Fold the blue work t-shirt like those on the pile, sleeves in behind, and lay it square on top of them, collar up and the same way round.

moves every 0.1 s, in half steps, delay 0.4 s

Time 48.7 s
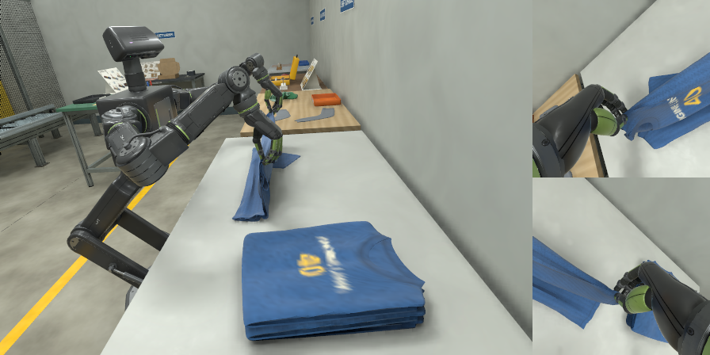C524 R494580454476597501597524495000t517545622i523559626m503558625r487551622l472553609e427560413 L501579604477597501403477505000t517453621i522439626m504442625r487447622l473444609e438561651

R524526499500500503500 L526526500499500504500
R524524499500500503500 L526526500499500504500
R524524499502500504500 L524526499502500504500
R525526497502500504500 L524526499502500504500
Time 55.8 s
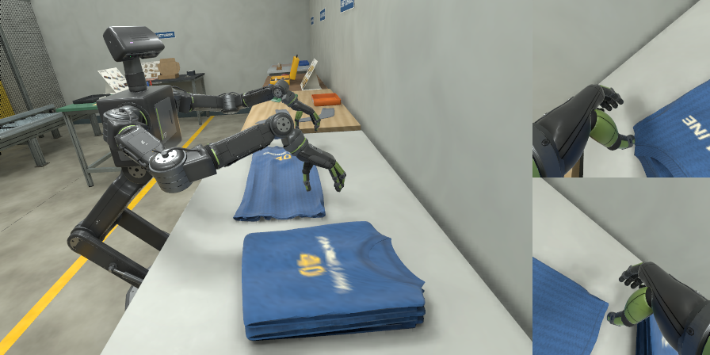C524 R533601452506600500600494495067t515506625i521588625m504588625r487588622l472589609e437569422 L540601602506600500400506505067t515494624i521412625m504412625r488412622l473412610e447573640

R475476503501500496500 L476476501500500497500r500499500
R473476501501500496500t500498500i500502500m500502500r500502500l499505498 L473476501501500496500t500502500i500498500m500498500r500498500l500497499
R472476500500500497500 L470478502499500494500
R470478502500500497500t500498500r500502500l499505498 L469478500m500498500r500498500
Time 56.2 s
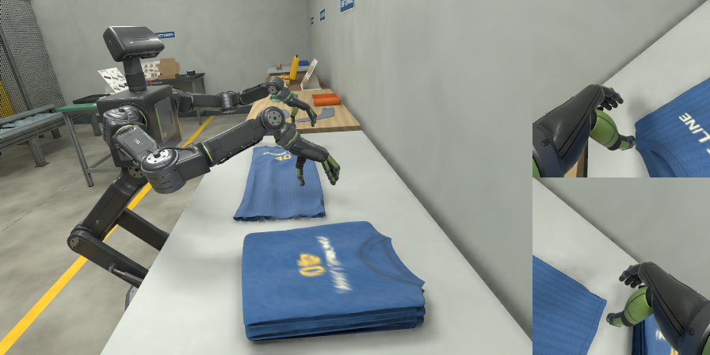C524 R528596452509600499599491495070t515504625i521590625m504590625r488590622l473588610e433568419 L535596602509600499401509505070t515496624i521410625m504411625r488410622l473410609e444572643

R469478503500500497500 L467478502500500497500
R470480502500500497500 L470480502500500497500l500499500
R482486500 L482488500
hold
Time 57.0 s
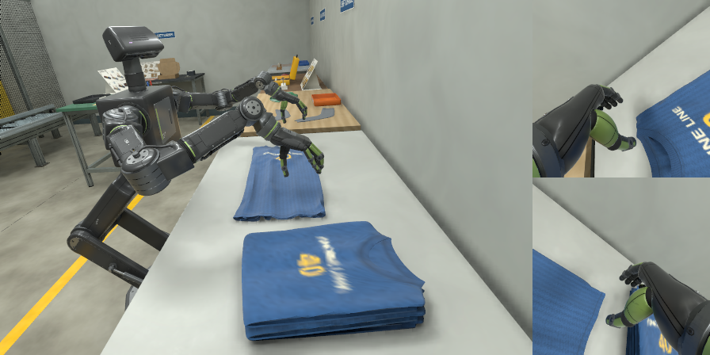C524 R519589452514599499599486495075t515502625i521591625m504591625r488592622l473590609e426566413 L526589602514599499401514504075t515498624i521409625m504408625r487407622l473408608e438570649

hold
R497498500
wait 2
B500498503
L497498500 B498491514
B497481529
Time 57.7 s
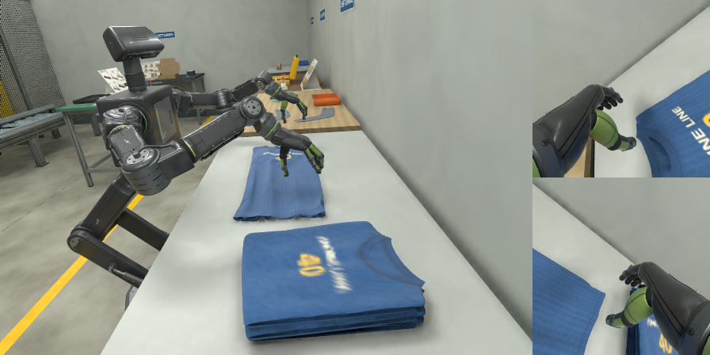C524 R519589452514599499599486495075t515502625i521591625m504591625r488592622l473590609e426566413 L526589602514599499401514504075t515498624i521409625m504408625r487407622l473408608e438570649

B496471543
R496500492501500498500 B495462555
B495456564
B495453569
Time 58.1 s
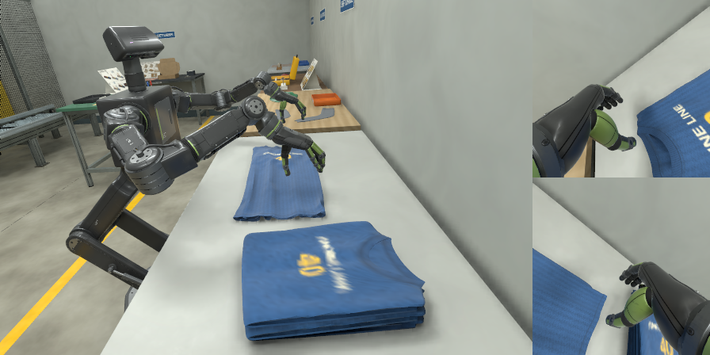C524 R521589456514599500599486500075t515502625i521591625m504591625r488592622l473590609e430566412 L522589606514599499401514500075t515498624i521409625m504408625r487407622l473408608e432570648

B495452571
B495454570
B496457564
B496463555
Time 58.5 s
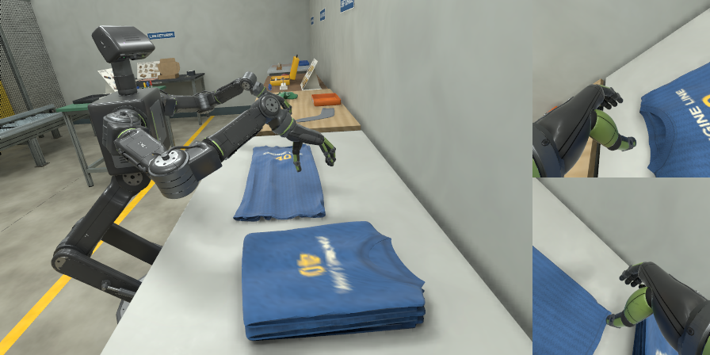C524 R531589465514599503597486518075t515502625i521591625m504591625r488592622l473590609e450566405 L504588612514599502403514482075t515498624i521409625m504408625r487407622l473408608e408570638

B496470545
B497479531
B498489516
hold
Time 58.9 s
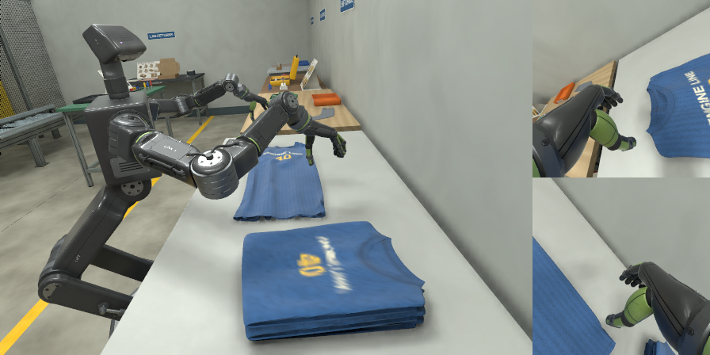C524 R540589477513599505592486536075t515502625i521591625m504591625r488592622l473590609e472566404 L485588617513599505408514463075t515498624i521409625m504408625r487407622l473408608e386570624

hold
hold
hold
hold
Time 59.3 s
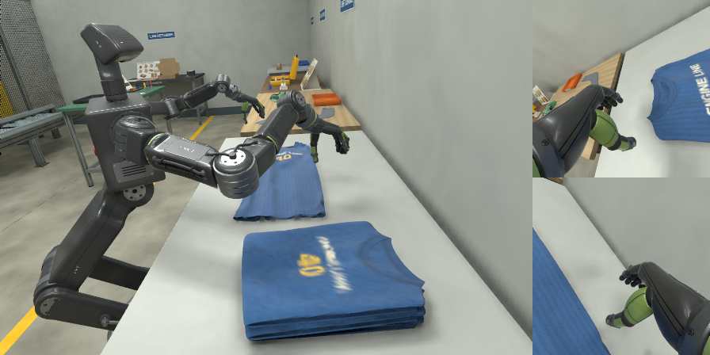C524 R542589482513599506590486542075t515502625i521591625m504591625r488592622l473590609e479566404 L479589617513599506410514458075t515498624i521409625m504408625r487407622l473408608e379570618

hold
hold
hold
hold
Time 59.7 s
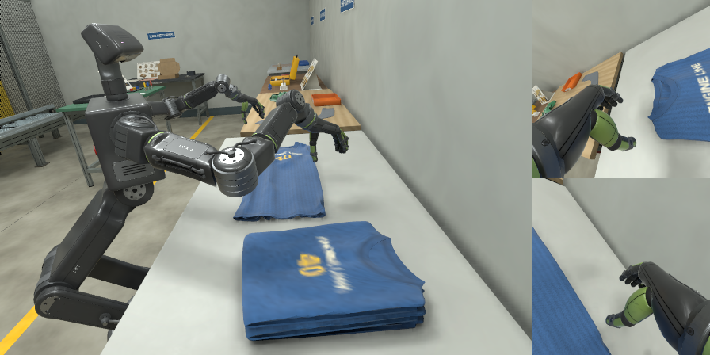C524 R542589482513599506590486542075t515502625i521591625m504591625r488592622l473590609e478566404 L479589618513599506410514458075t515498624i521409625m504408625r487407622l473408608e379570618

R497500503502500501500
R494504511506500502500
R492508522511498506500
R488514534515498510500
R485518544521498512500e504506508
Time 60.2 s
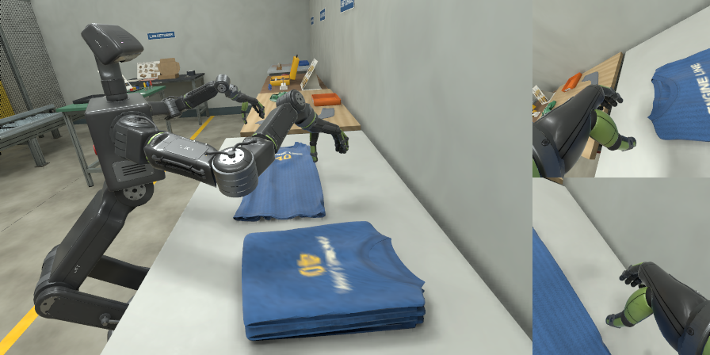C524 R542589482512599506590486542075t515502625i521591625m504591625r488592622l473590609e478566404 L479589618513599506410514458075t515498624i521409625m504408625r487407622l473408608e379570618

R480522553526498516500e504504508
R475522562530498520500e506510515
R469526570535500526500e506516518
R465526577542502531500e506516518
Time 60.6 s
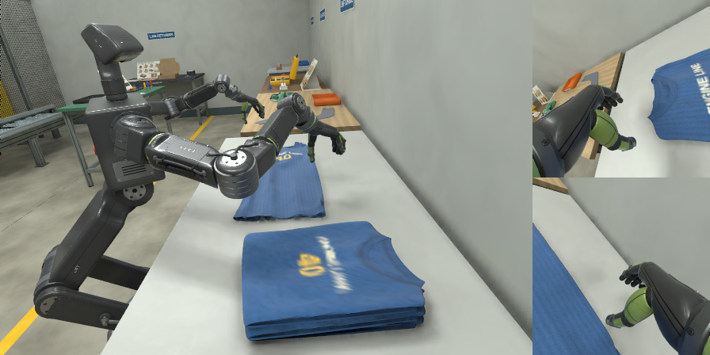C524 R539593490505598518590488541075t515502625i521591625m504591625r488592622l473590609e479567405 L479589618513599506410514458075t515498624i521409625m504408625r487407622l473408608e379570618

R461524582545504537500e505522519
R459518585548506542500e507524526
R459514585550510546500e504526524
R461508582553514552500e504528527
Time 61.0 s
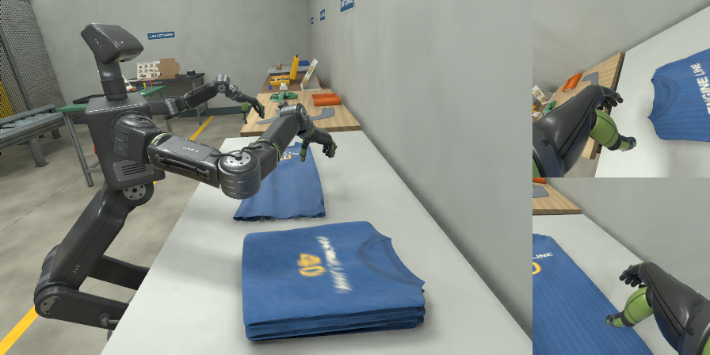C524 R533598506487590543592495539075t515502625i521591625m504591625r488592622l473590609e480570409 L479589618513599506410514458075t515498624i521409625m504408625r487407622l473408608e379570618

R464498582557518560500e503528528
R472482578561522568500e503526531
R486458571566526574500e505522532
R499438558564526576500e506514531
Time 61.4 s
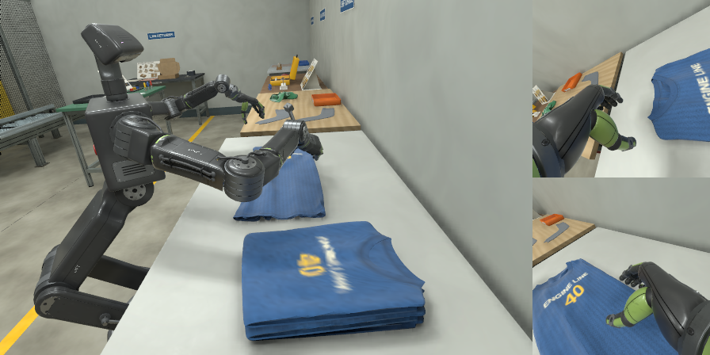C524 R523600526465558573593514534075t515502625i521591625m504591625r488592622l473590609e481576415 L479589618513599506410514458075t515498624i521409625m504408625r487407622l473408608e379570618

R510416544562524576500e507504529
R520402532562522576500e509498530
R528400523560520578500e509496530
R534406515556518580500
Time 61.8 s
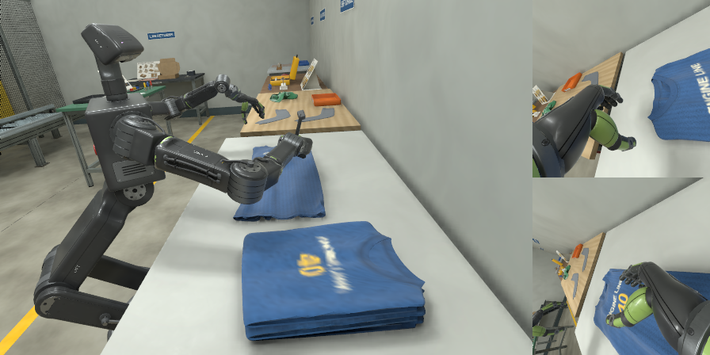C524 R520590542465497594581548532075t515502625i521591625m504591625r488592622l473590609e482580421 L479589618513599506410514458075t515498624i521409625m504408625r487407622l473408608e379570618

R542416509557518582500
R546434504555516584500
R548452498553516587500e507494532
R547468497549516589500
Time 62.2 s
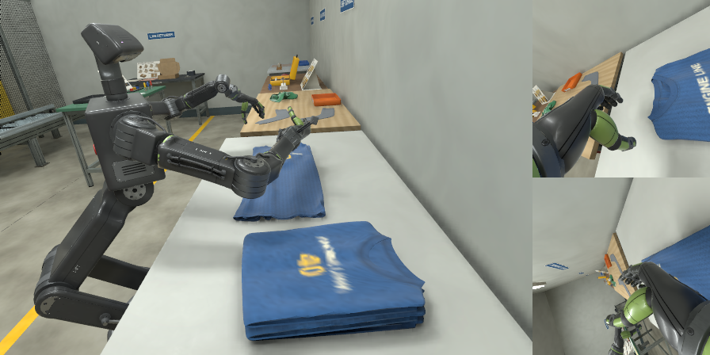C524 R528567548498444583551571549075t515502625i521591625m504591625r488592622l473590609e484578427 L479589618513599506410514458075t515498624i521409625m504408625r487407622l473408608e379570618

R540486499547516591500
R533504501545516591500
R523520503540516590500
R513534506535516590500
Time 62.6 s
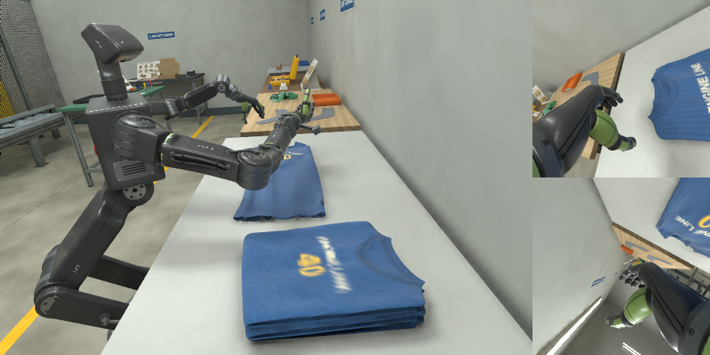C524 R541556547550433554511567573075t515502625i521591625m504591625r488592622l473590609e486576434 L479589618513599506410514458075t515498624i521409625m504408625r487407622l473408608e379570618

R498544509532516591500e506482531
R487548510529518588500e504482527
R483554502521520585500e504482524
R485554490517522581500e503484518
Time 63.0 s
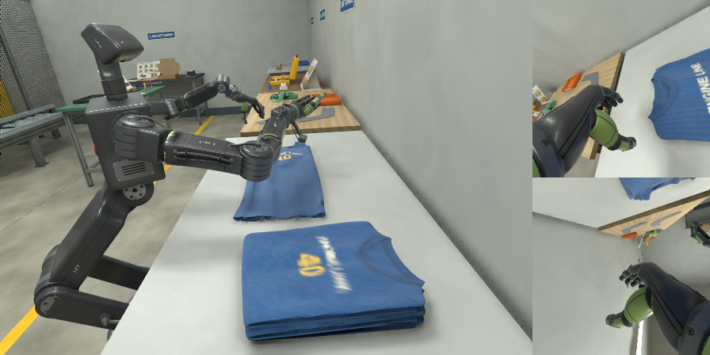C524 R548562548591471529484540590075t515502625i521591625m504591625r488592622l473590609e487573440 L479589618513599506410514458075t515498624i521409625m504408625r487407622l473408608e379570618

R491554477510524576500
R498550465507526570500
R501548454504526568500
R501544449504524565500
